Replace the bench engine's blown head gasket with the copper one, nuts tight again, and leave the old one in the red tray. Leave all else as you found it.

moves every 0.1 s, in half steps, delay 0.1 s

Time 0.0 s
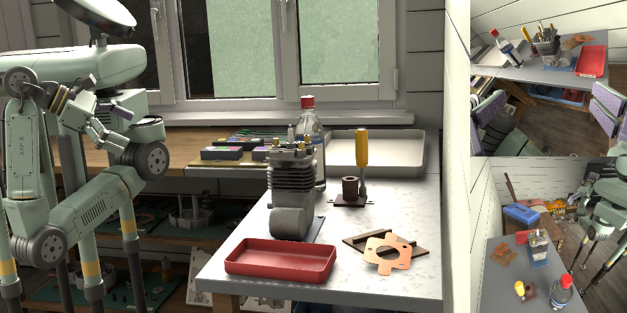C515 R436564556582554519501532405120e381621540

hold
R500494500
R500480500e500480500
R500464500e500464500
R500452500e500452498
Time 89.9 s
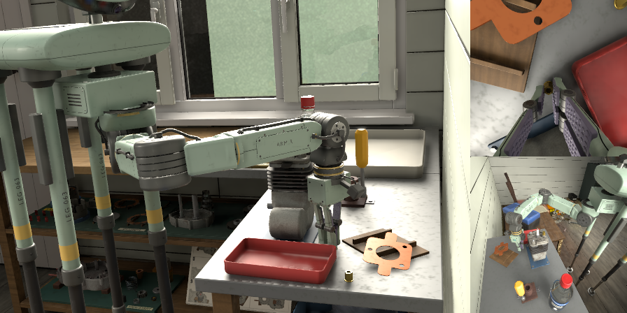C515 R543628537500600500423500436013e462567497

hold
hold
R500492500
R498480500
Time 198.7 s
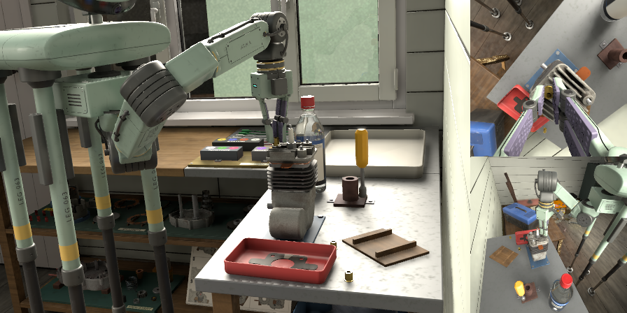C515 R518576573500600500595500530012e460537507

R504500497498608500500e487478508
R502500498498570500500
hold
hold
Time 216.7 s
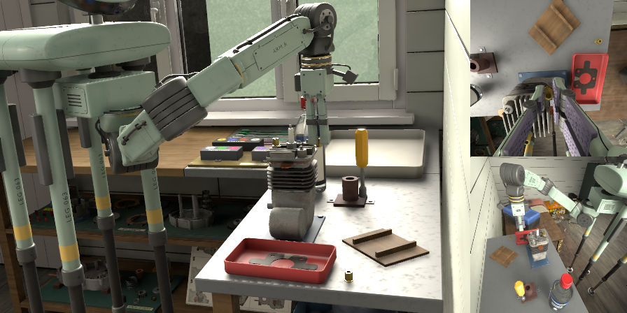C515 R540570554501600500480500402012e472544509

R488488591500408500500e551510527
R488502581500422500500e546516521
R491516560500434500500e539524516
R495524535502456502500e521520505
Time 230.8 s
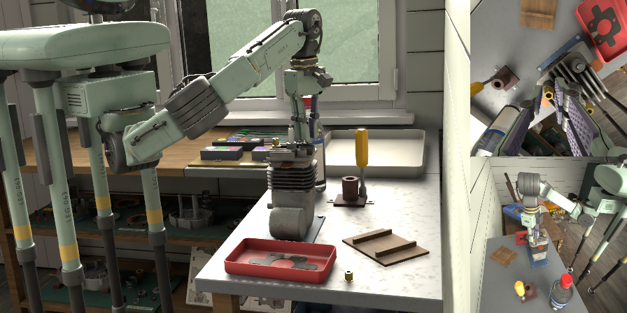C515 R537575573500600500427500432020e479546512

R502500502500382500500e506506501
R503500504500384500500e503496504
R501500504500392500500e504504501
R500498502500432498500
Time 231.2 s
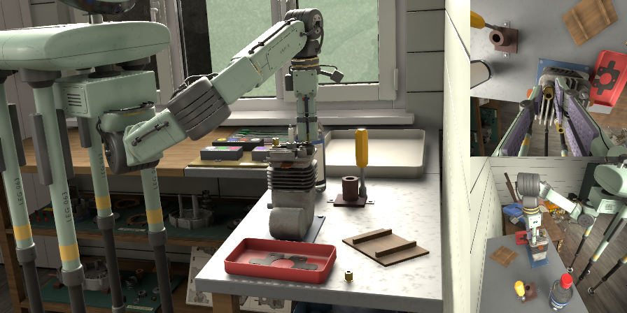C515 R537576574500600500491500400020e480546512

hold
R500500500500496500500
hold
hold
R500500498500536500489
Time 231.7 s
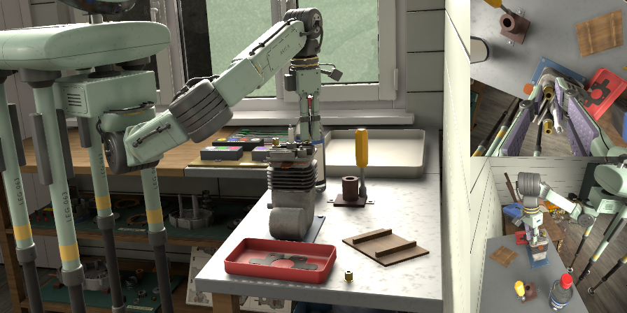C515 R537575574500600500512500401020e480548512

R500500498500572500500e480470501
R499500496500600500500
R497500496500608500500e469452507
R498500498500614500500e477466506
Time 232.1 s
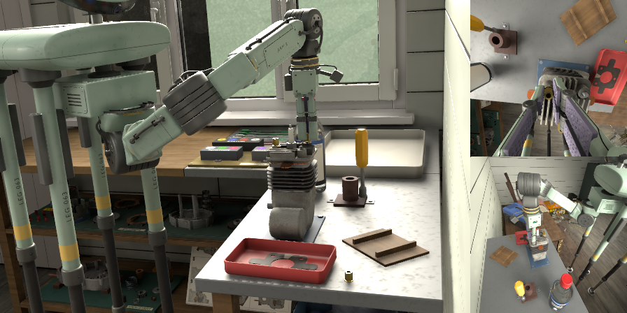C515 R537576574500600500459500409013e475540513

R498500498500614500500e486480504
R498500498500614500500e496496499
R496500499500616500500e496496499
R496500501500614500500e496498499
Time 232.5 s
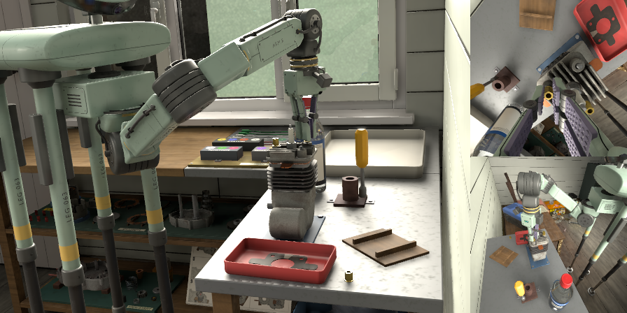C515 R537576573500600500409500459012e474538513

R496500501500612500500e496496501
R498500500500586500500e502506498
R498500500502556500500
R500500500502542500500
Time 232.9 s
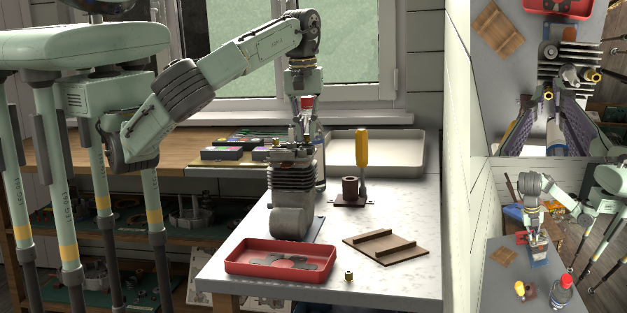C515 R536576573500600500405500531012e473538513

R500500502500538500500e500500500
R500500502500538500500e510510498
R500500502500542500500
R498500502500568500500e498496500
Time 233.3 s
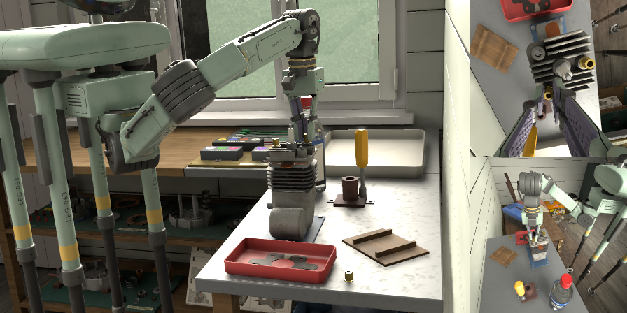C515 R536576573500600500420500561012e473538512

R498500502500598500500e498498502
R499500504500612500500e502504500
R501500504500616500500e502502500
R501500504502616500500e496492503
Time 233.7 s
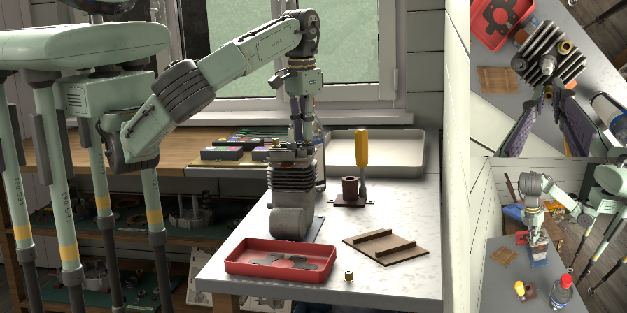C515 R536576574500600500467500595012e473538513

R503500504502616500500e498496502
R503500504500616500500e506506499
R502500502500614500500e502500502
R504500501500616498500e502500502
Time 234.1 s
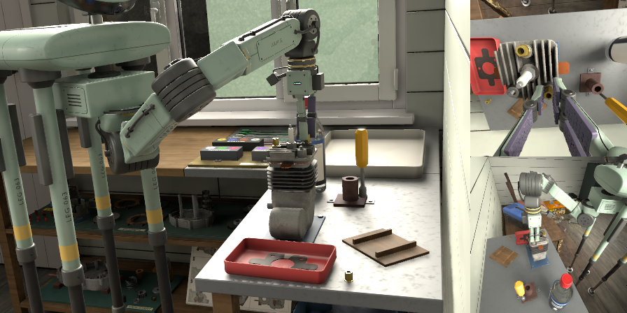C515 R536576575500600500557500582012e474537513

R504500501500616498500e506506499
R504500501500618500500e502498502
R504500499500614500500e496492503
R504500499500614498500e493488505
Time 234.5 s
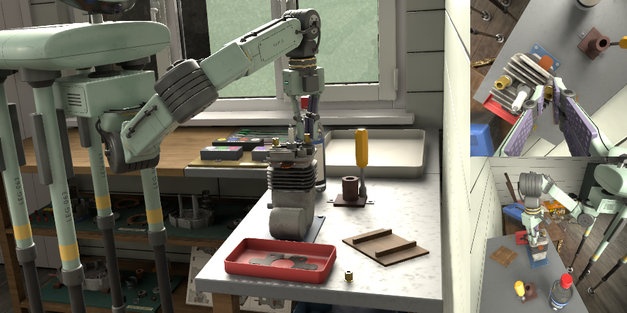C515 R536576575500600500597500522012e474537513

R504500499500608500500
R502500500500570500500
hold
R500500500500504500500
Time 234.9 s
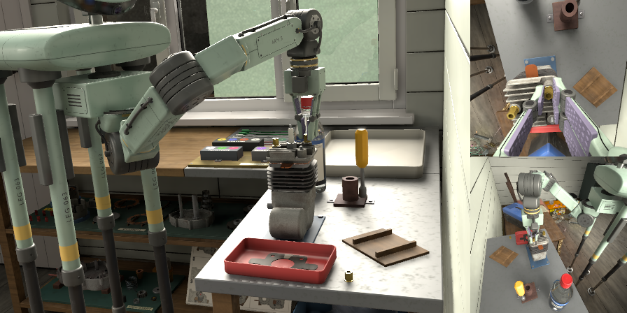C515 R537576575500600500589500454012e472534515

hold
R500500500500494500510
R500500500500464500507
R498500500500432500500
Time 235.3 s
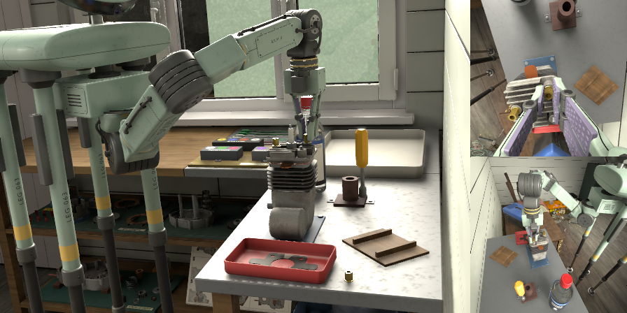C515 R537576575500600500589500454014e472534515

R496500501500404500500e522540488
R496500501500390500500
R496500501500386500500
R498500498500386500500e515530494
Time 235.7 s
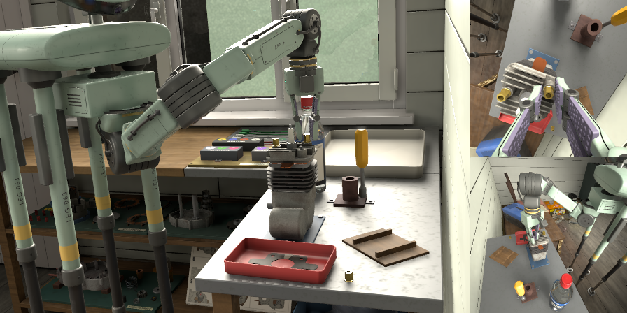C515 R536576575500600500599500515020e477542513

R498500498500384500500e506512497
R497500496498384500500e496496499
R498500498498386500500e498500498
R499500496500384500500e498500498
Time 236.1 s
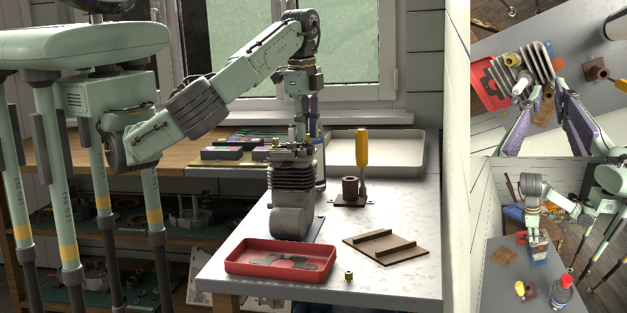C515 R536576574500600500556500583020e479546512

R500500498500386500500e496498499
R501500496500384500500e500504498
R502498498500386500500e498498500
R502500498500382500500e500500500
